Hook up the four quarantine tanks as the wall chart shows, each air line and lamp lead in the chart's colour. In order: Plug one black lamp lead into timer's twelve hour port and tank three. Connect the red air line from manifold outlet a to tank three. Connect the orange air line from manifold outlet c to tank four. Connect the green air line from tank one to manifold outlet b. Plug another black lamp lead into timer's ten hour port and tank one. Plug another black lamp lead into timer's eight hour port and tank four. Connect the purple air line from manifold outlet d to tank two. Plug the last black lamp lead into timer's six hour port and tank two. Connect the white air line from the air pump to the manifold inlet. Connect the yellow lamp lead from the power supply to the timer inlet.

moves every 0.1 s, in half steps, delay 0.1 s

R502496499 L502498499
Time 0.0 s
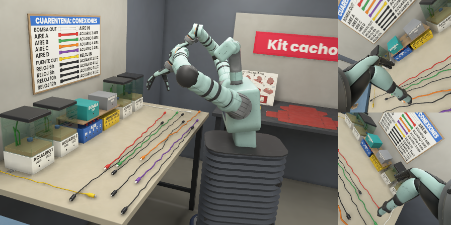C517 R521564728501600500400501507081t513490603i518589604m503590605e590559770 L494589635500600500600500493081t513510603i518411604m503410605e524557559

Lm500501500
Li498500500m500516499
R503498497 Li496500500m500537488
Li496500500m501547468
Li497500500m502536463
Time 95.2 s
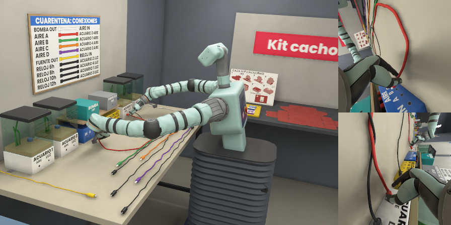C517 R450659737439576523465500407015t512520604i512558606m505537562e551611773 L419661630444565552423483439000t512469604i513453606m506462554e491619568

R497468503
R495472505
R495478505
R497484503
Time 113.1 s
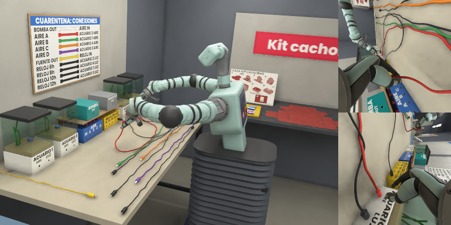C517 R453649737439575524463500407009t513524604i513554605m506536562e554605776 L446646631435576511468487406000t512469605i515455606m506462553e507599546

L423542510493508504500t502484494i501514494
L429534510495506505500
L439528511
L449524511
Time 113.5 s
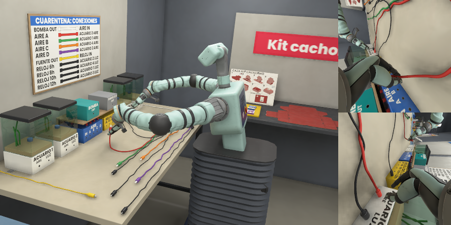C517 R453649737439575524463500407009t513524604i513554605m506536562e554605776 L430655633435575512464483408000t512469605i516456606m506462553e498610555

L460518510
L469512508
L480506507
L491502504
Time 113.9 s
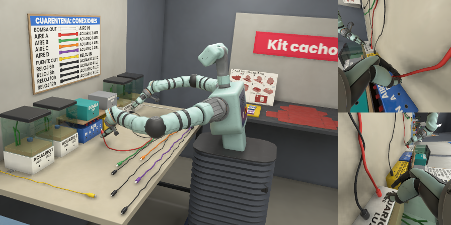C517 R453649737439575524463500407009t513524604i513554605m506536562e554605776 L423659635435575512464483408000t512469605i516456606m506462553e495614561

L498500501t502488496i500510496
Lt501492498i499506498
Lm500500501
hold
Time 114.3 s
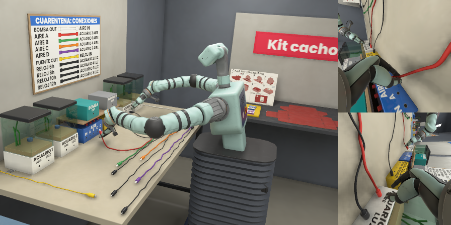C517 R453649737439575524463500407009t513524604i513554605m506536562e554605776 L422660635434574511464483408000t511469605i514455606m506462553e494615561

hold
L502496499501502502500
L501496498501506504500
L500498494503512505500
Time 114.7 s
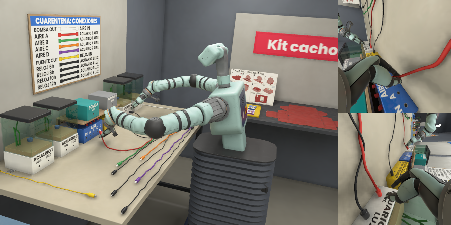C517 R453649737439575524463500407009t513524604i513554605m506536562e554605776 L422660635433573513463482409000t511469605i514455606m506462554e495615561

L500500492504516507500
L500500492504520509500e502514501
L500500492504520509500
L500500492504518507500
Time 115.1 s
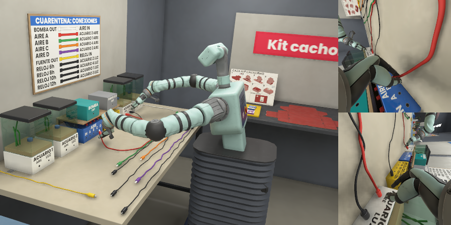C517 R453649737439575524463500407009t513524604i513554605m506536562e554605776 L421660634432569525451482414000t511469605i514455606m506462554e496618560

L500500492504516507500
L500498494505514505500
L502498494503510505500
L501498496501506502500
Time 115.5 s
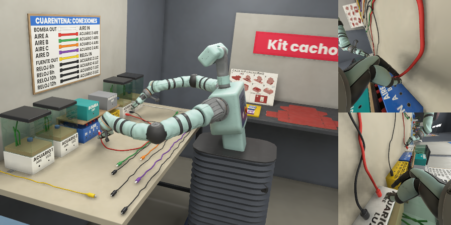C517 R453649737439575524463500407009t513524604i513554605m506536562e554605776 L421661632432565534443483420000t511469605i514455606m506462554e496621560

L501498498501504502500
hold
L504496501500500500500
L504496501
hold
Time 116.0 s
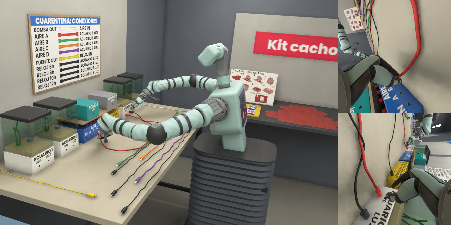C517 R453649737439575524463500407009t513524604i513554605m506536562e554605776 L421661632432564536442483421000t511469605i514455606m506462554e496621560

hold
L501498498500504500500
L501496496500508500500
L500496494500514500500
L496496493500520500500
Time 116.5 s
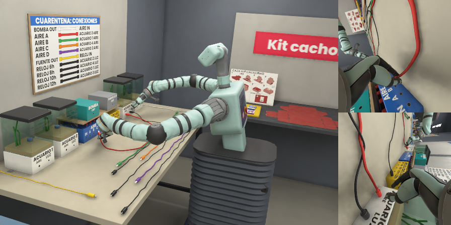C517 R453649737439575524463500407009t513524604i513554605m506536562e554605776 L421661632434565539438483423000t511469605i514455606m506462554e496622562

L494496492500522500500
L496496493500520500500
L498498493500516500500
L500496494499512502500
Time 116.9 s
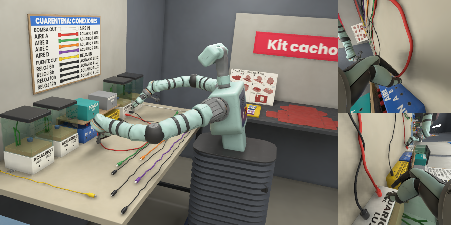C517 R453649737439575524463500407009t513524604i513554605m506536562e554605776 L419661630441565549427483434000t511469605i514455606m506462554e493623567

L501496496499508502500
L501496498498504499500
L501496498498502499500
hold
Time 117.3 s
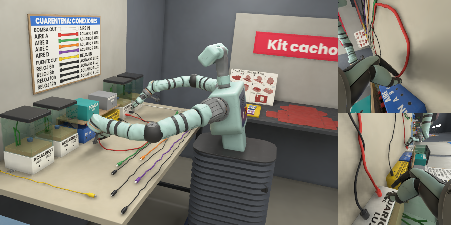C517 R453649737439575524463500407009t513524604i513554605m506536562e554605776 L419661629444565551423483438000t511469605i514455606m506462554e492623569

hold
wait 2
L501494496501498498500
L500490494500494494500
L499488489497490489500
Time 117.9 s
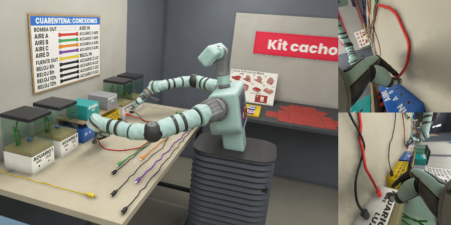C517 R453649737439575524463500407009t513524604i513554605m506536562e554605776 L418660629444566550424484437000t511469605i514455606m506462554e492622569

L497490487496488484500
L495494486497486481500
L495500486497484481500
L498506491496486482500
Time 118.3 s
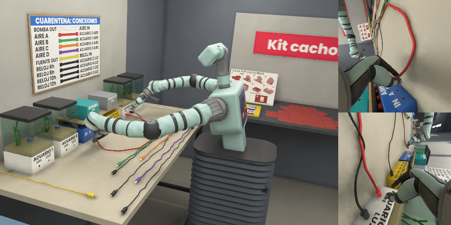C517 R453649737439575524463500407009t513524604i513554605m506536562e554605776 L417660625449575543430493429000t511469605i514455606m506462554e490620570

L500508494498488485500e492512523
L501506496499490487500e494516523
L502508499499492489500
L502506501498494493500
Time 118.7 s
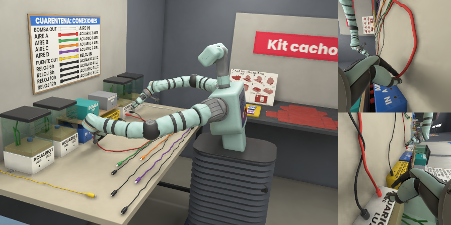C517 R453649737439575524463500407009t513524604i513554605m506536562e554605776 L417663624454580538435499424000t511469605i514455606m506462554e490622573

L502508501499494496500
L502506501
L504504499
L504500499500500500500
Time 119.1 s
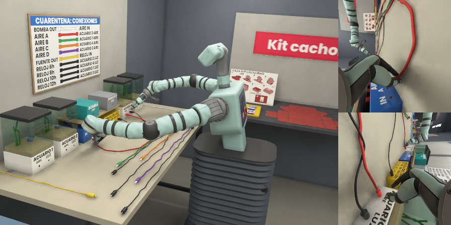C517 R453649737439575524463500407009t513524604i513554605m506536562e554605776 L416665624455582537437500422000t511469605i514455606m506462554e490623574

hold
hold
R506492502500502500500 Lt502494498i501505498m500501502
R509488505499504498500 Lt502504500i500495500m500501504
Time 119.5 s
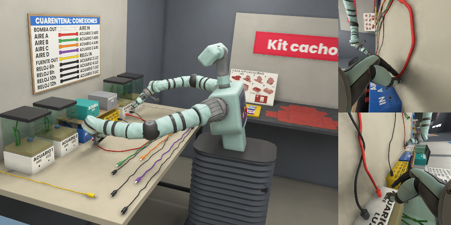C517 R453649737439575525463500407009t513524604i513554605m506536562e554604776 L416665624455582537437500422000t512468605i514455606m506463554e490623574

R516484509499508496500 L504494499t501514500i499484500m500500505
R521478514499512496500 L504490499t501518500i499480500m500500505
R528468520497518495500 L504480501m500500502
R533462523496520493500 L504472501t500497499i499503499m499500504
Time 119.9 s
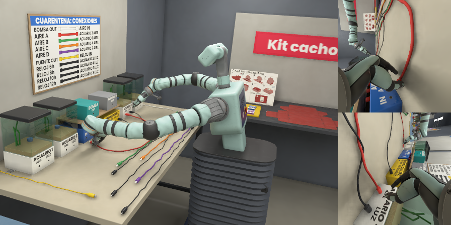C517 R457644741444578529454500411009t513524604i513554605m506536562e558600778 L416663624455582537437500422021t513483605i513437606m506463560e490622574

R538460527496522493500 L504476501t500492500
R540458529494524492500 L502484501
R541458532494526492500 L502488501497500497500i500504500
R543458532494526492500 L502488501495502495500
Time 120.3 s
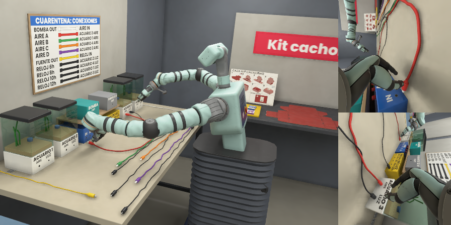C517 R466636747454582535439500421009t513524604i513554605m506536562e565593782 L416660624456582536437500422010t513476605i512445605m505463562e489620574

R545462535494526492500 L502484501495502495500
R545464535494524492500 L504482501494502492500
R545466535494524492500 L504482501492502492500
R543470534494524492500 L502482501492502492500e485490541
